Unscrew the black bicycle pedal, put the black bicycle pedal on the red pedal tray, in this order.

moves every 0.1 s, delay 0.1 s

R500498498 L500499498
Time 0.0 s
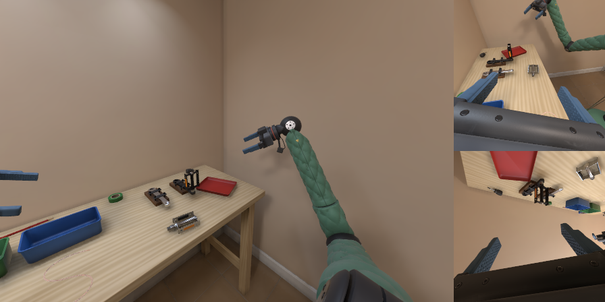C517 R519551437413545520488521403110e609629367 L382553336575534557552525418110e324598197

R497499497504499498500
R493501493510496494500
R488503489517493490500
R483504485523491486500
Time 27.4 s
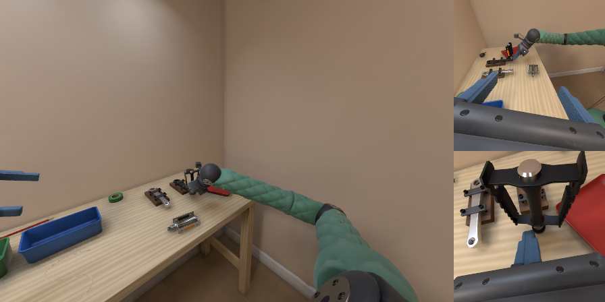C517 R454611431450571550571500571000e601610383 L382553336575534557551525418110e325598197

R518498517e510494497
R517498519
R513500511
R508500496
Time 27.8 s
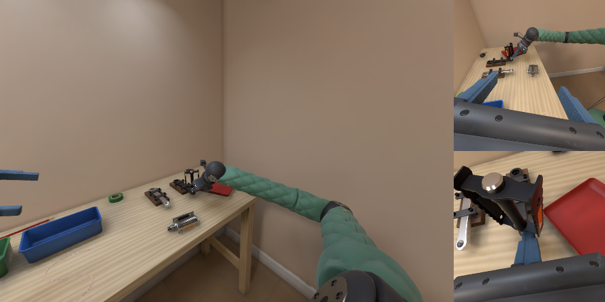C517 R461611438450571549570500571000e607605382 L382552336575534557552525418110e325598198

R494498481
R480497474
R478498483 L500498497
R486498498
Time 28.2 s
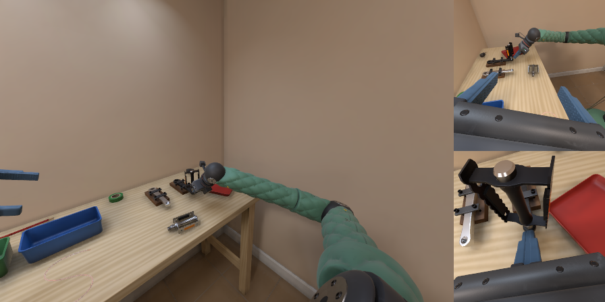C517 R456611431450571550571500571000e602609383 L382552336575534557551525418110e325598198

R501498509
R512498514e505498498 L501498499
R517498515e509494497
R518498519e509494497 L501499499
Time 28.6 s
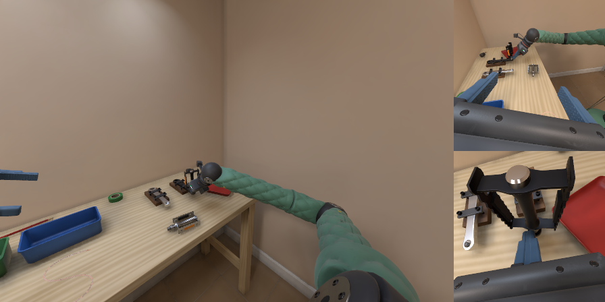C517 R457611434449571549570501572000e605607382 L382552336575534557552525418110e325598198

R510499516
L499500500
hold
hold
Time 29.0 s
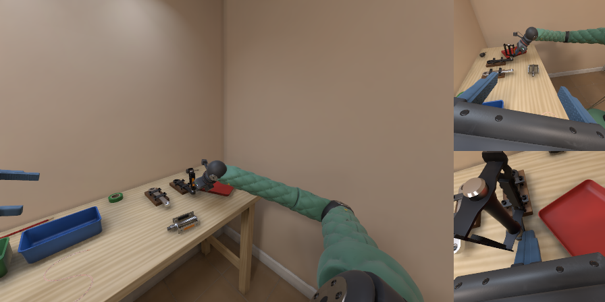C517 R461611439450571550570500571000e606605381 L382553336575534557552525418110e325598197

hold
hold
R505499495
R506498490
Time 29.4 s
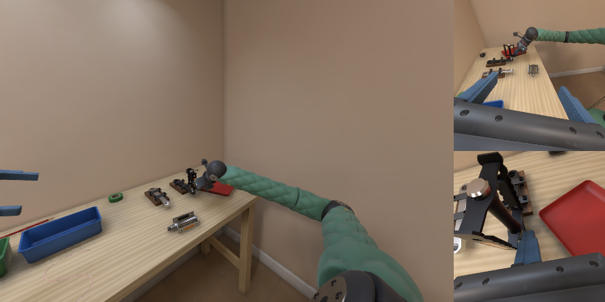C517 R461611438450571550571500571000e607605381 L382553336575534557552525418110e325598197

R493497480
R478498474
R477498484
R486498499
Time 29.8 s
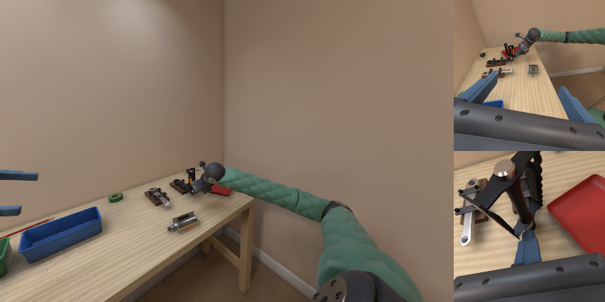C517 R456610431450571550571500571000e601609383 L382553336575534557552525418110e325598198

R501498509
R512498513
R517498515e510494497
R517498518e509495497
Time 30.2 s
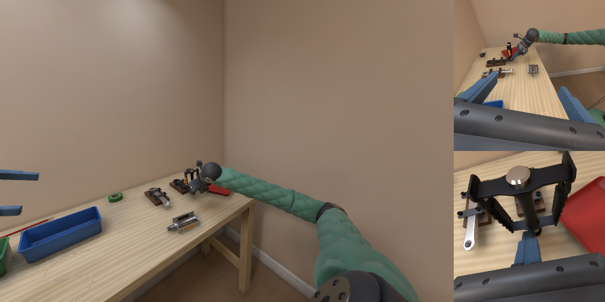C517 R458610434450571549570500571000e605606382 L382552336575534557552525418110e325598197

R514500510e508495497
R508499496e506499497
R493497480
R479497473
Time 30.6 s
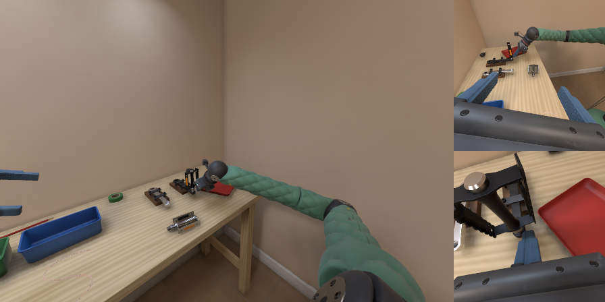C517 R462611436450571550571500571000e607605381 L382553336575534557552525418110e325598197

R477498483
R486498499 L500499499
R501498509
R512498514 L501498498
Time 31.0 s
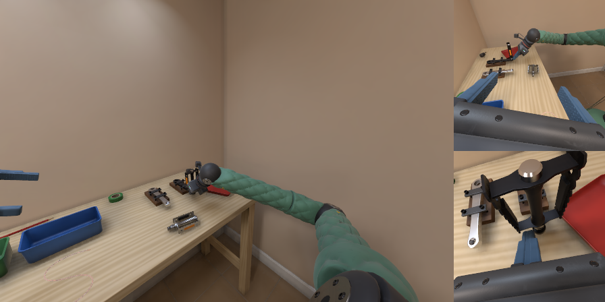C517 R455610432450571550571500571000e601610383 L382553336575534557551525418110e325598197

R518498516
R518498519e509494497
R513500511
R508500496
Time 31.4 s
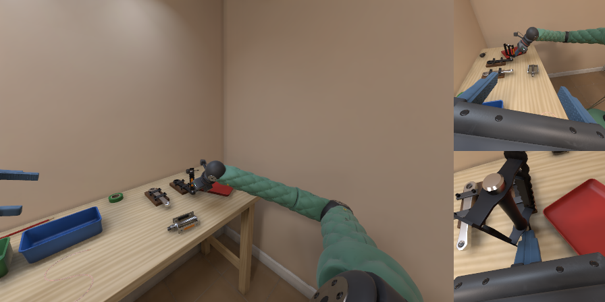C517 R461610438450571549570500571000e607604382 L382552336575534557552525418110e325598198

R493498480
R479497473 L500497496
R478497484
R486498499
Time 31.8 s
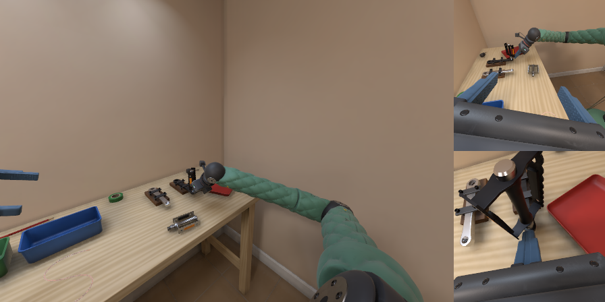C517 R456610430450571550571500571000e602609383 L382552336575534557552525418110e325598198

R501498510
R512498514e505498498
R518498516e510495496 L501498498
R517498520
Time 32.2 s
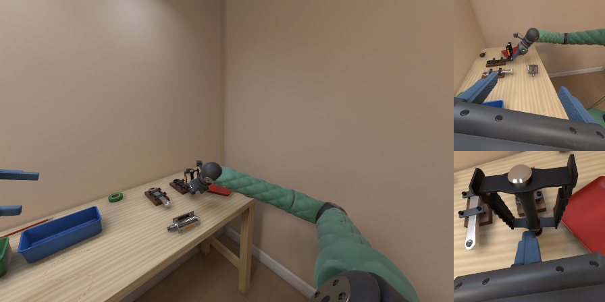C517 R457610434450571549570500571000e605607382 L382552336575534557552525418110e325598198

R509500515 L500500500
R503500506
hold
R501496497
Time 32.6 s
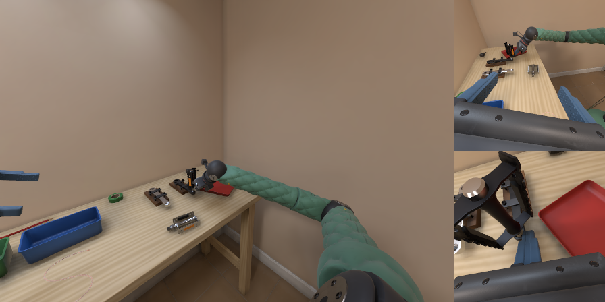C517 R461611439450571550570500571000e606605381 L382553336575534557552525418110e325598197

hold
R501498499 L500498499
R503499497 L499499499
R506498493
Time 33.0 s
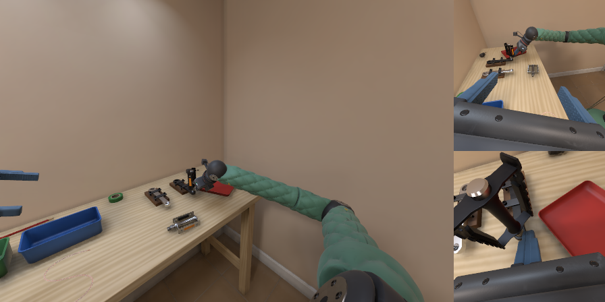C517 R461610438450571550571500571000e607605381 L382553336575534557552525418110e325598197

R499497485
R484497475
R476499478
R480499492
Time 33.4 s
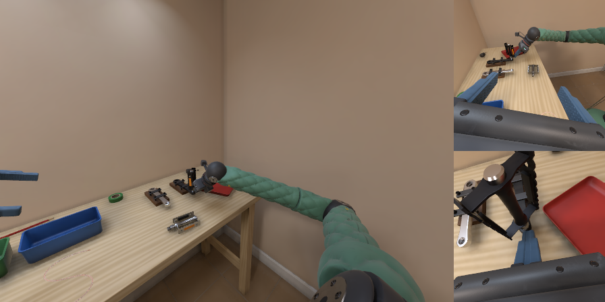C517 R458610431450571550571500571000e602608383 L382553336575534557552525418110e325598198

R494498505
R508497511e500502499
R516498514
R518498518 L501498498
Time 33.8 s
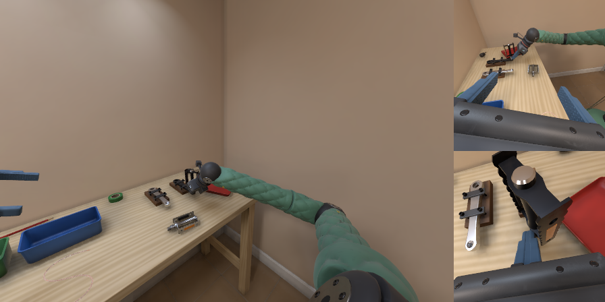C517 R456610433450571549570500571000e603608382 L382553336575534557552525418110e325598197

R517499517
R512501504 L499500501
R501499488
R483496475
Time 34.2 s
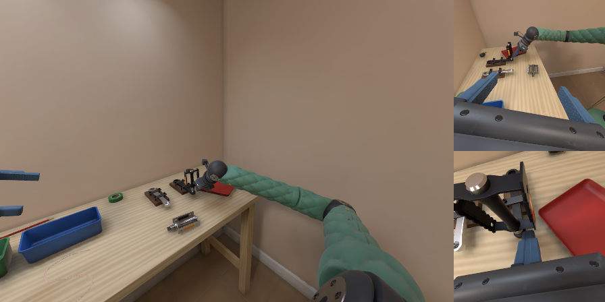C517 R462611437450571550571500571000e608604381 L382553336575534557552525418110e325598197

R476497477
R481498491
R494498505
R507498512e499502500
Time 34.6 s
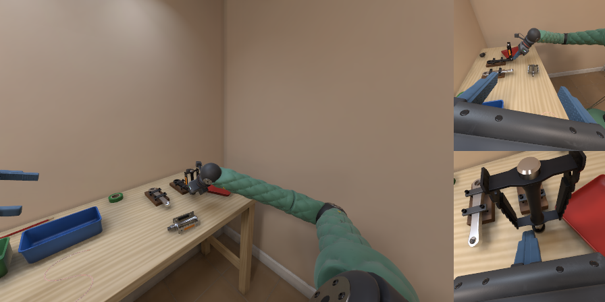C517 R454610431450571550571500571000e600610383 L382553336575534557551525418110e325598198

R516498515e509496497
R521498519e513491496 L500498498
R518498515
R513499503
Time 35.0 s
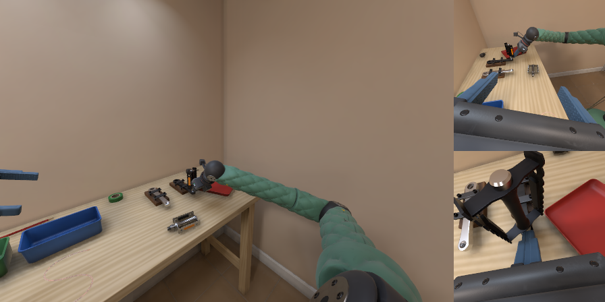C517 R461610438450571550570500571000e607604382 L382552336575534557552525418110e325598198

R504497491 L500499498
R491495483
R487495484500500500540
R492497491500500500540
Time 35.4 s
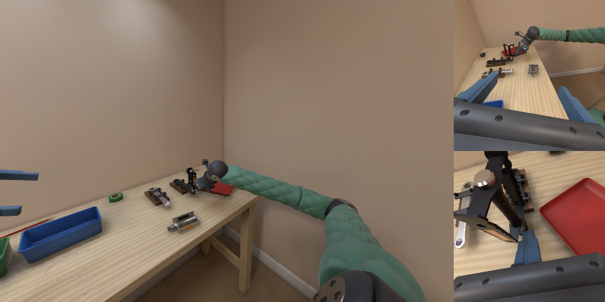C517 R460609434450571550571500571000e606605382 L382552336575534557551525418110e325598198

R499498497500500500540 L500499499
R501498499500500500529
L500498498
hold
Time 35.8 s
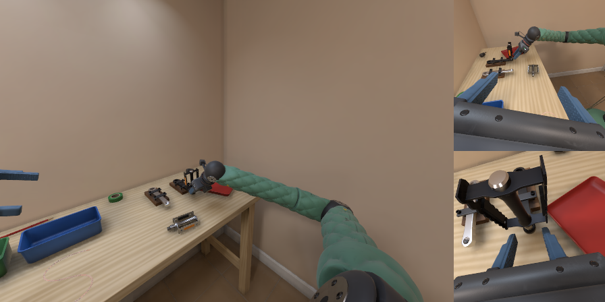C517 R459609433450571550571500571046e605605382 L382552336575534557552525418110e325598197

hold
R499498500
hold
R499499500
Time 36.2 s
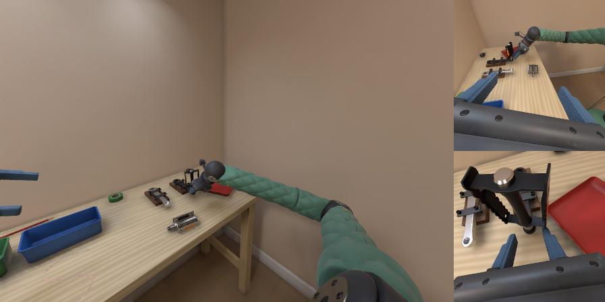C517 R459609433450571550571500571046e605606382 L382552336575534557552525418110e325598198

hold
R499498499
hold
R499498500
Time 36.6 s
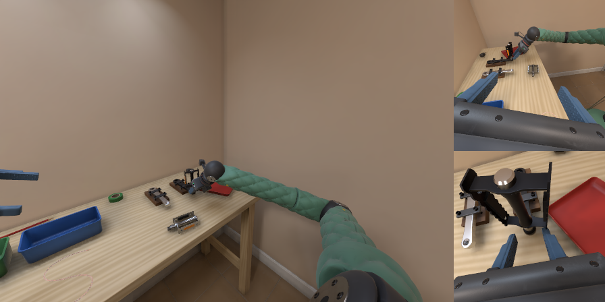C517 R459609433450571550571500571046e605606382 L382552336575534557552525418110e325598198

R502498497
R507497492
R510490489500500500540
R511479489500500500540
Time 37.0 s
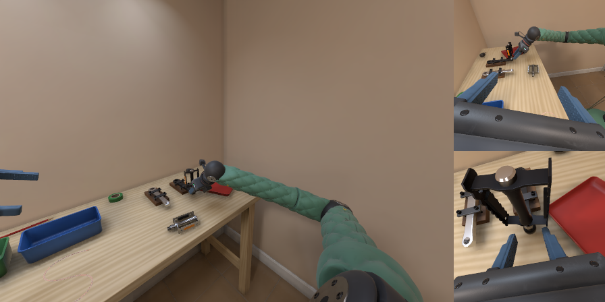C517 R460609432450571550571500571046e608603382 L382552336575534557552525418110e325598197

R508478491500500500540e500496501
R504488495500500500534
hold
hold
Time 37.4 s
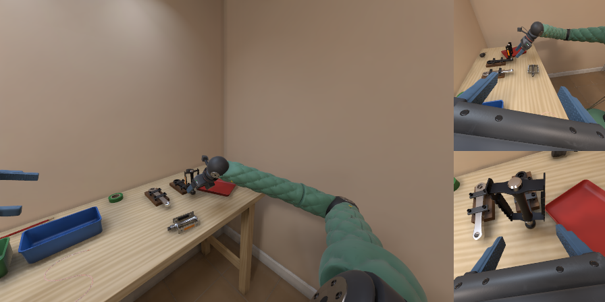C517 R463603429450571550571500571095e609601382 L382553336575534557552525418110e325598198

hold
hold
hold
R498496500500504500500
R496493500500508500500
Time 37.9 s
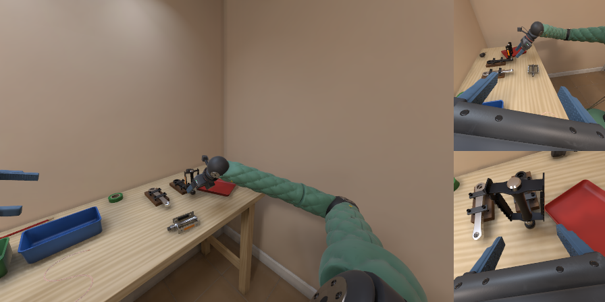C517 R463602429450571550571500570095e608602382 L382553336575534557552525418110e325598197

R493490502500511500500
R492489504501514500500
R491489506501516500500
R492491507500515500500
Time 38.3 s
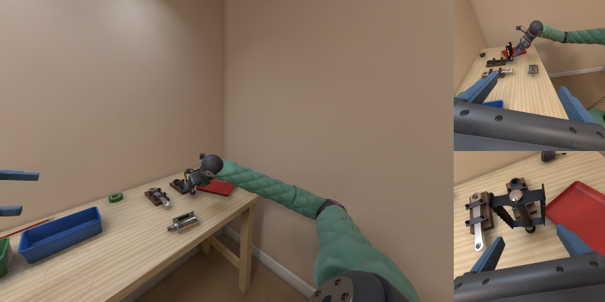C517 R460599431460571558583500556095e596608386 L382553336575534557552525418110e325598198

R492493509500510500500
R493494510
R494496508500501500500
R496497507
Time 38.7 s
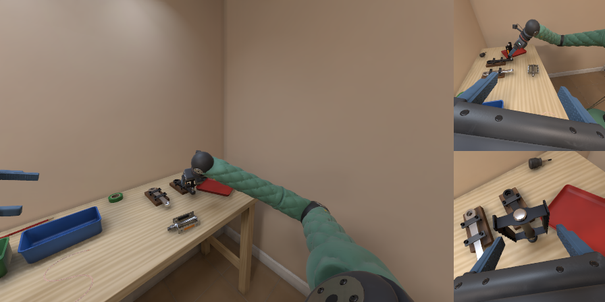C517 R457597435467571562589500546095e588611389 L382553336575534557552525418110e325598197

R498498503
R499498500501500500500
R500498499501500500460
R500498498500500500460
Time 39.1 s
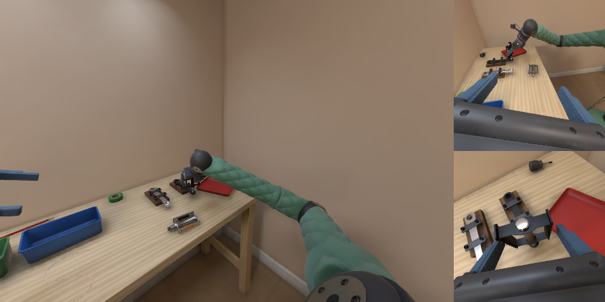C517 R456597437468571563589500546095e587611389 L382553336575534557552525418110e325598197

R500498498500500500460
R500498499500500500460
R500498499500500500490e493507500
R500498499500500500490
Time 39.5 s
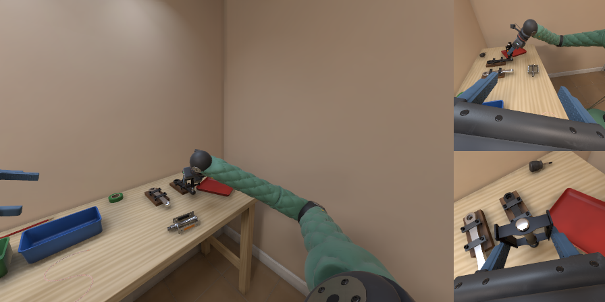C517 R456597437468571563589500546070e586612389 L382553336575534557552525418110e325598198

R500498499500500500490
hold
hold
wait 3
R500497498
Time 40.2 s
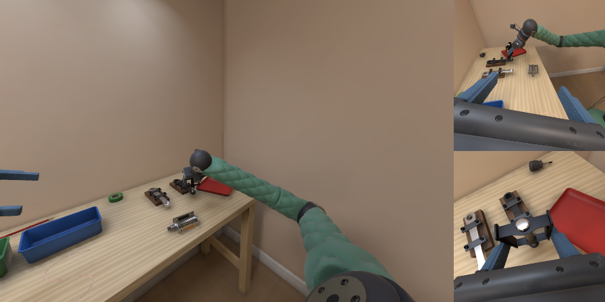C517 R456597437468571562589500546070e586612389 L382553336575534557552525418110e325598197

R500495498
R500493498
R500492498
hold
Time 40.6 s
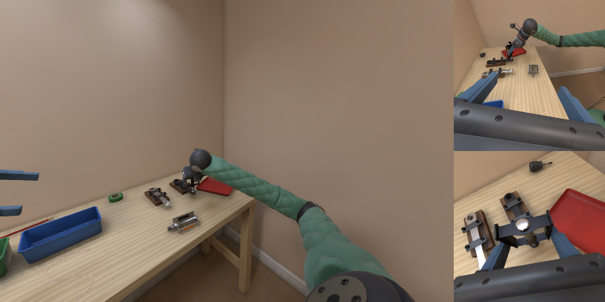C517 R456596437468571562589500546070e585611389 L382553336575534557552525418110e325598197

hold
hold
R501487499501498500500
R502476500502495501500
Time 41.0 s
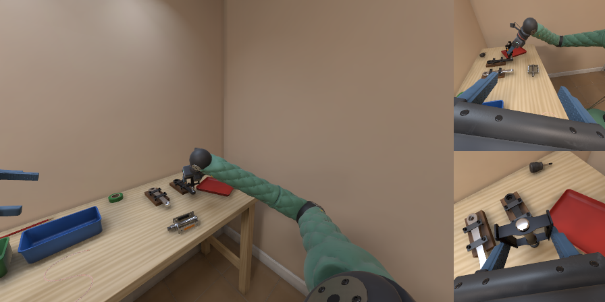C517 R456594437467571562588500547070e586611390 L382553336575534557552525418110e325598197

R503472501503485502500e514489499
R505476502504474504500e531486492
R509481504502470508500e542485486
R512486506498473512500e541488483
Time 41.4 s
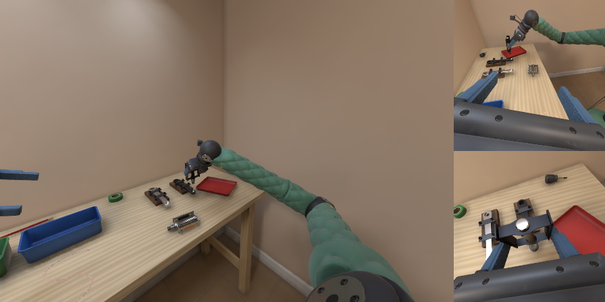C517 R457584438445566551569503572070e598603387 L382552336575534557552525418110e325598197

R514489509489481517500e531497484
R514492510480490520500
R514496510475500518500
R513498510473506514500
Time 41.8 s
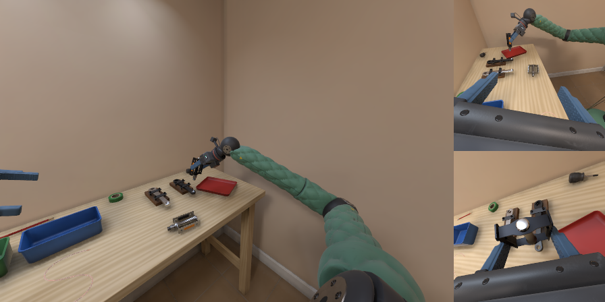C517 R463581443422557524552538577070e609603380 L382552336575534557552525418110e325598197

R512499508472511511500 L500499498
R511500507472514509500
R511500506473516507500
R511501506473517506500e497507499 L500498498
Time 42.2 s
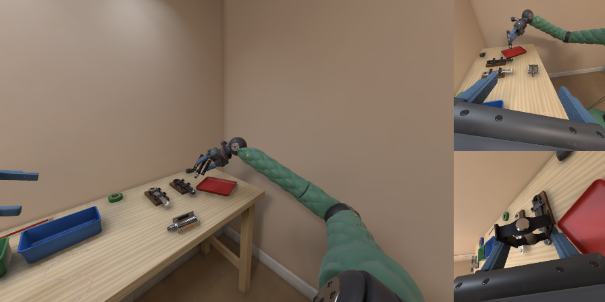C517 R468582446418555516556571542070e610607378 L382553336575534557552525418110e325598197

R510501506474518505500
R510503506474518504500
R510503505474518504500
R510503505474518504500
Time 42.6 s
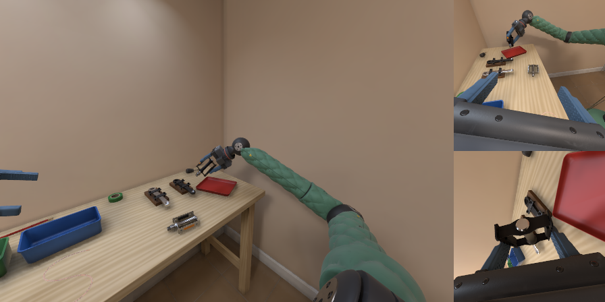C517 R472584449419556516556583496070e612607377 L382552336575534557552525418110e325598197

R510504505473519503500
R510504505474519502500
R509504504474519502500
R509504504474519503500
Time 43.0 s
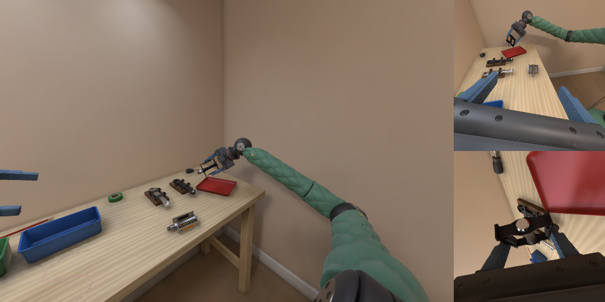C517 R476587452421560516545573449070e614604377 L382552336575534557552525418110e325598197

R509506504474519502500
R509507504475519501500e498498502
R509507503476520501500e498498502
R509508503476521501500
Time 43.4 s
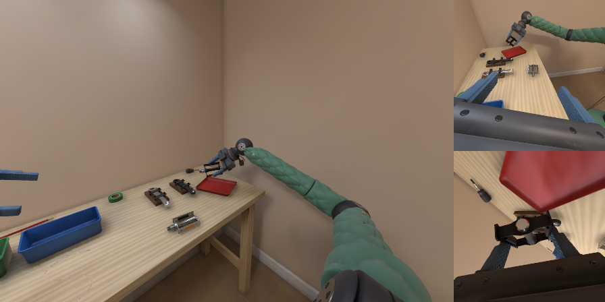C517 R480591455425564515520544412070e616602377 L382553336575534557552525418110e325598197

R509510503476521501500
R509513503475522501500
R509519504476522500500
R509523504479520500500
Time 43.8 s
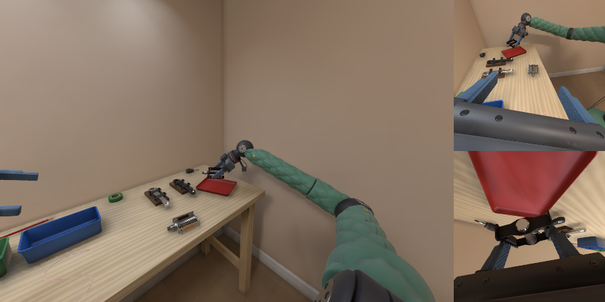C517 R483599457430570514489509401070e617599376 L382552336575534557552525418110e325598197

R508527502486513500500
R505527501495505500500
R503522500499502500500
R502515499e495514498
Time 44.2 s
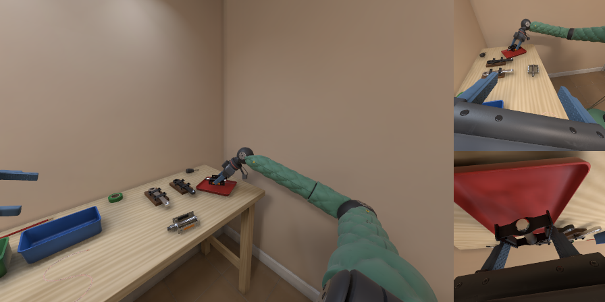C517 R485610458431571514480500402070e619601374 L382552336575534557552525418110e325598197

R501506498
hold
hold
hold
R501498499
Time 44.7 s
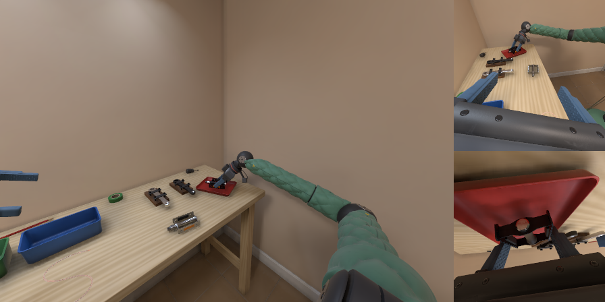C517 R485612458431571514480500402070e619603374 L382553336575534557552525418110e325598197

R502500501
R502501502
R502502502
R502502502
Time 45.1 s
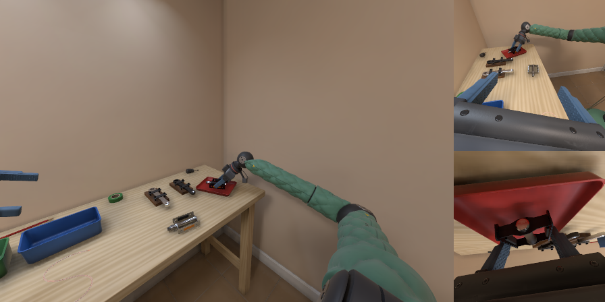C517 R485614459431571514480500402070e618604373 L382553336575534557552525418110e325598197

R502502501
R501502500
R501502499
R501503498
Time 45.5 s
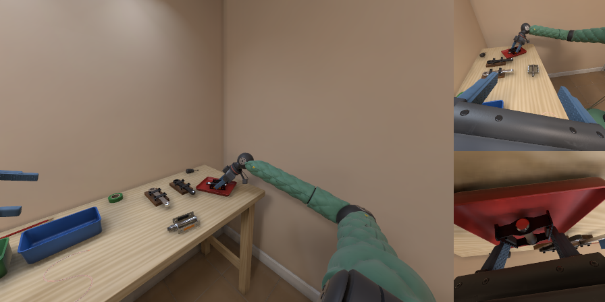C517 R486616460431571514480500402070e618605373 L382553336575534557552525418110e325598197

R501503498
R501497498
hold
R500497499
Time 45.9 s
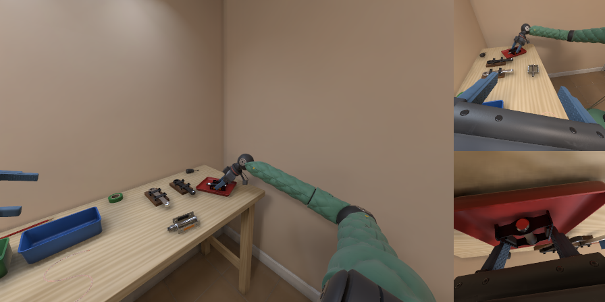C517 R486616460431571514480500402070e618605373 L382553336575534557552525418110e325598197

hold
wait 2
R501498498500500500522
hold
hold
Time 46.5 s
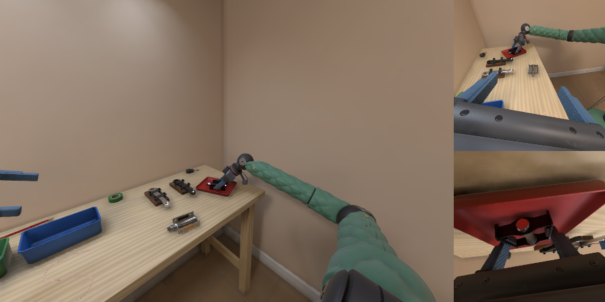C517 R486616460431571514480500402076e618605373 L382553336575534557552525418110e325598197

hold
R500498499
R500491498
R501480497
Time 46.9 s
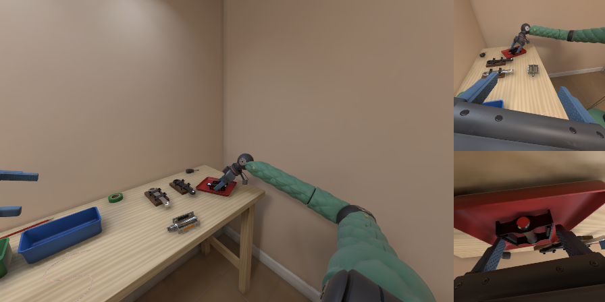C517 R485616460431571514480500402092e618605374 L382553336575534557552525418110e325598197

R502467494
R503457490
R505453484
R506454478
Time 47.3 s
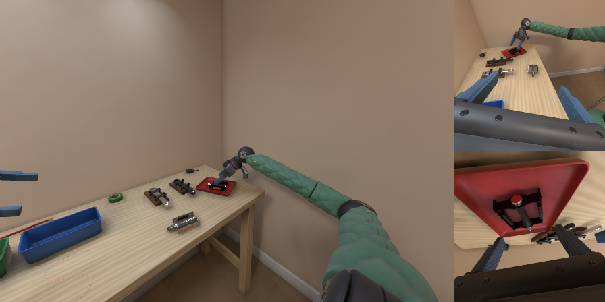C517 R486601457431571514480500402092e620596375 L382553336575534557552525418110e325598197

R506462476e505490499
R506470478
R504482485
hold
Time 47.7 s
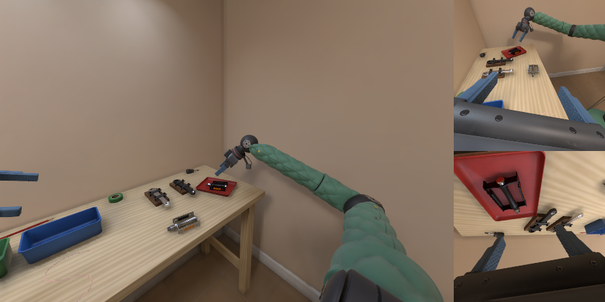C517 R489587448431571514480500402092e623594374 L382553336575534557552525418110e325599197

hold
hold
R501498497
hold
